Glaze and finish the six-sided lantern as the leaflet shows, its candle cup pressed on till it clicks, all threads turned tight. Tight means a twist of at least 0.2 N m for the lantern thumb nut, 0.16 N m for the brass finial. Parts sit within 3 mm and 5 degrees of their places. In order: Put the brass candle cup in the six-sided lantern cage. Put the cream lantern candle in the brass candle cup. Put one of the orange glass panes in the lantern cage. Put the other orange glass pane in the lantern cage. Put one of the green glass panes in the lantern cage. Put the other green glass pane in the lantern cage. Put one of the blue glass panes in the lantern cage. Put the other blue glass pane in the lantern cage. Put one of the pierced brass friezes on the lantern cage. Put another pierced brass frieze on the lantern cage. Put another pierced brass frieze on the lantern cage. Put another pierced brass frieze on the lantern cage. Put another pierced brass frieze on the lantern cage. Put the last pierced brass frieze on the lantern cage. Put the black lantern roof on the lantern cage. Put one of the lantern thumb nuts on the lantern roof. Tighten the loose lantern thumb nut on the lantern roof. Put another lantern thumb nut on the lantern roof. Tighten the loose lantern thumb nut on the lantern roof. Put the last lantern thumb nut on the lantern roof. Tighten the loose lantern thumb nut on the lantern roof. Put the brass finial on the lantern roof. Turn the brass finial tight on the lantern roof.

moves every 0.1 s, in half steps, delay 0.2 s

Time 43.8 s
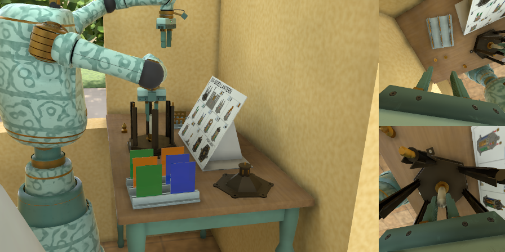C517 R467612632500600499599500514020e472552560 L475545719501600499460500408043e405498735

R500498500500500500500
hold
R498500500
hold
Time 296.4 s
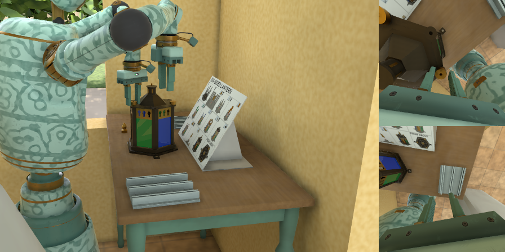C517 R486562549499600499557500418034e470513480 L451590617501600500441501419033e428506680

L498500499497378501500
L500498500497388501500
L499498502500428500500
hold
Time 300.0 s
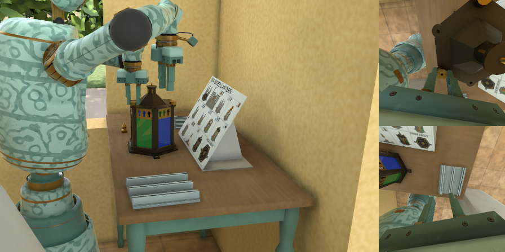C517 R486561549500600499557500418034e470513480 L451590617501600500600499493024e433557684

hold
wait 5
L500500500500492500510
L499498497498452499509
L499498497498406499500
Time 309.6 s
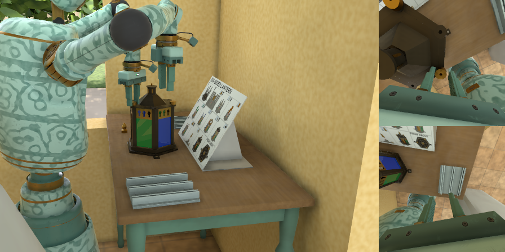C517 R486562549499600499557500418034e470513480 L451590617502600500461500408033e428504678

L498500499499388502500
L500500500500428500500
L500498500500474500500
hold
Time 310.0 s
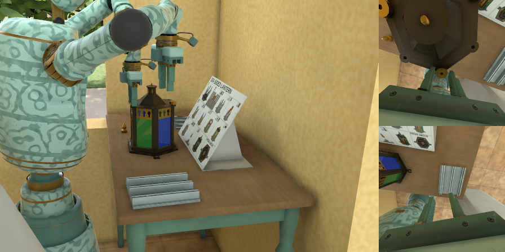C517 R486562549499600499557500418034e470513480 L451590617501600499545499411033e425494670

hold
L498500499500546500467
L498500499501592498500
L501500498499614497500
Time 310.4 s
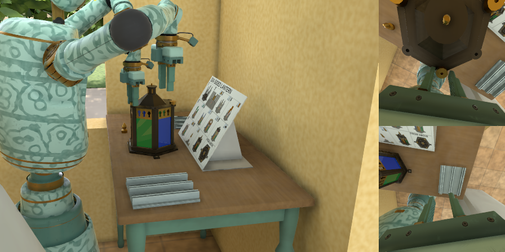C517 R486562549499600499557500418034e470513480 L451590617501600499555499417033e424492669

L501500498498616499500
L502500496498614499500
L502500496498614499500
L500500496498616499500
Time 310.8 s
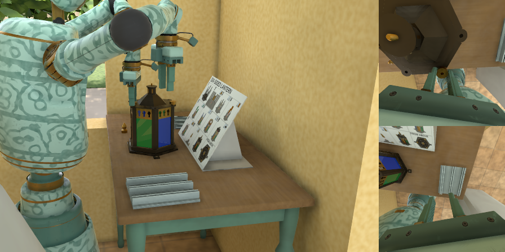C517 R486562549499600499557500418034e470513480 L451590617501600500485500401025e427501677

L498500495501616498500
L498500495501614498500
L498500495498614499500
L498500495498612499500
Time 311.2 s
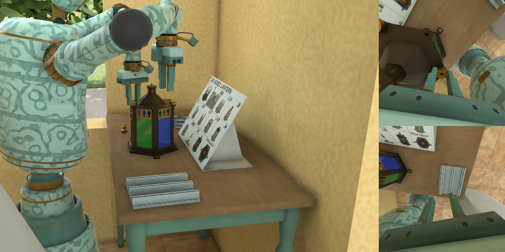C517 R486562549499600499557500418034e470513480 L451590617501600500417501444024e429512682

L498500495498614499500
L496500494498616499500
L496500494498616499500
L496500494498616499500
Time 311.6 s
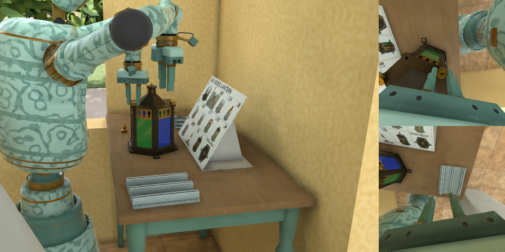C517 R486562549499600499557500418034e470513480 L451590617501600500403501523024e431521686

L496500494498616499500
L496500494499614497500
L496500494499614497500
L495500496500616500500e504556500
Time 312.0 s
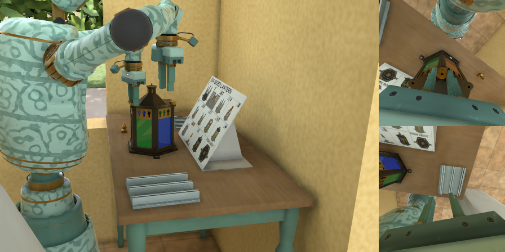C517 R486562549499600499557500418034e470513480 L452590617501600500452501588024e432531687

L495500496500610500500
L495500496500588500500
L495500496500564500500
L495500496500552500500
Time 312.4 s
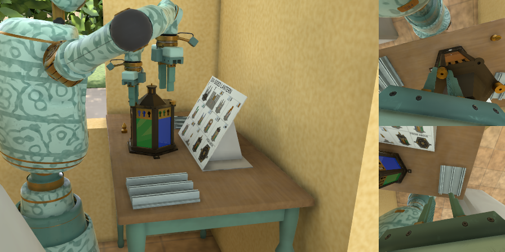C517 R486562549499600499557500418034e470513480 L452590617501600500531500595024e433541687

L496500498500550500500
L496500498500548500500
L496500498501548498500
L496500498501548498500
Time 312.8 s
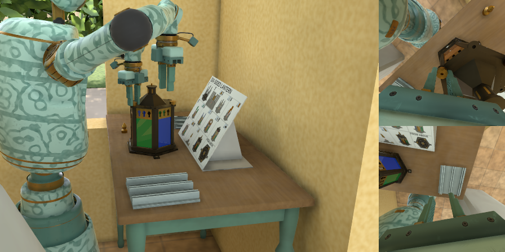C517 R486562549499600499557500418034e470513480 L452590617501600500567500574024e433546687

L496500498500548500500
L496500498500550500500e500528496
L496500498500548500500
L498500499501548498500
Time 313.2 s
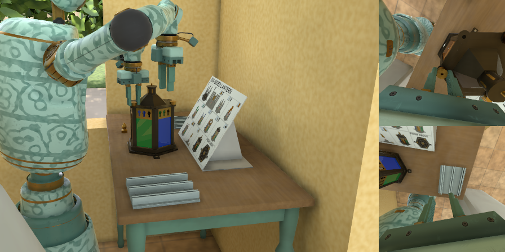C517 R486562549499600499557500418034e470513480 L451590617501600500588499547024e433549686

L498500499499548497500
L498500499499548497500
L498500499501544498500
L498500499501530498500
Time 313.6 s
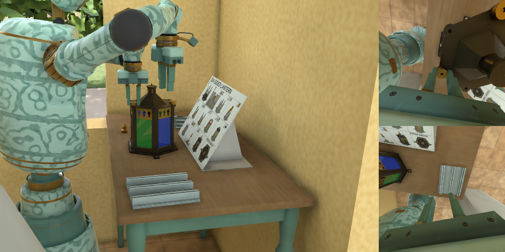C517 R486562549499600499557500418034e470513480 L451590617501600500599499514024e433554685

hold
hold
L498498499500450500510
L498498499500402500509e500466509
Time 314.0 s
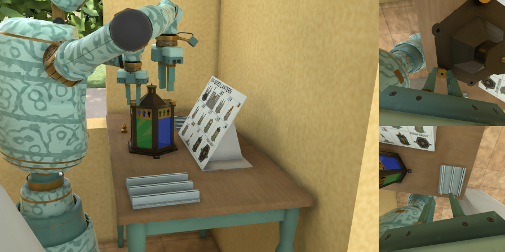C517 R486562549499600499557500418034e470513480 L451590617501600500600499492024e433556684

L498498499500382500500
L500498500498380499500
L500498500498380499500
L497498501497382501500
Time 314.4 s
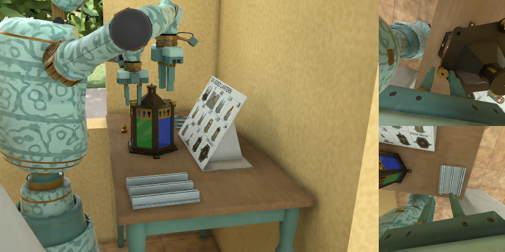C517 R486562549499600499557500418034e470513480 L451590617501600500589499546033e433550686

L498498499499382502500e498454504
L498498499499382502500
L500498500499382502500
L499498502500382500500
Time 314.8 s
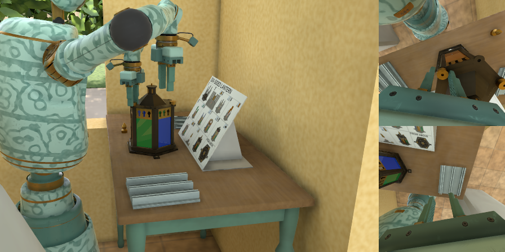C517 R486562549499600499557500418034e470513480 L451590617501600499521500598033e433539687

L499498502500382500500
L498500499499390502500
L498500499499430502500e498478495
hold
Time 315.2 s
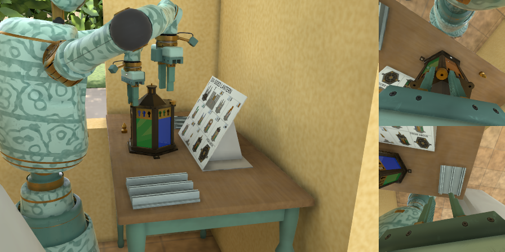C517 R486562549499600499557500418034e470513480 L451590617502600500439501579033e432528687

L500498500
hold
L500498500500506500467
L498500499501532498500
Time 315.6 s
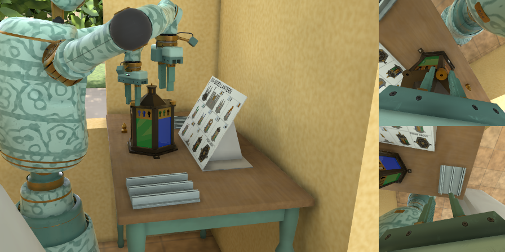C517 R486562549499600499557500418034e470513480 L451590617501600500417501556033e432525686

L500500500499560497500
L500500500498576499500
L500500500501580498500
L501500498501580498500
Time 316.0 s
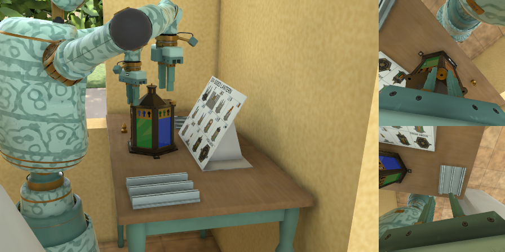C517 R486562549499600499557500418034e470513480 L451590617501600500432501573024e432528687

L501500498501580498500
L501500498498580499500e503540499
L501500498498580499500
L502500496499578497500
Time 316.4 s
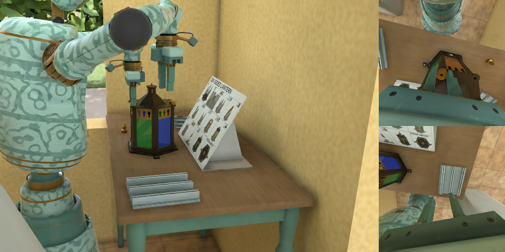C517 R486561549500600499557500418034e470513480 L451590617501600500484500599024e432534687

L502498496499580497500
L502498496499580497500e503540493
L502498496501578498500
L501498494499580497500
